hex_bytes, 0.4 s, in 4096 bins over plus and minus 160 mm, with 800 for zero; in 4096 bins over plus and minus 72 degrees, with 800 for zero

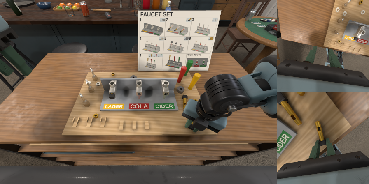R 204 413 162, 1 100 1, 84 0 -53, 21. L -316 185 223, 0 100 0, 100 0 0, 40. Base. Head 0 51. Camera 438, 0 78 63, 100 0 0

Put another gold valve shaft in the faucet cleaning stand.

7E77D67408008017F3FFF800800800800800800A2E800800800800800
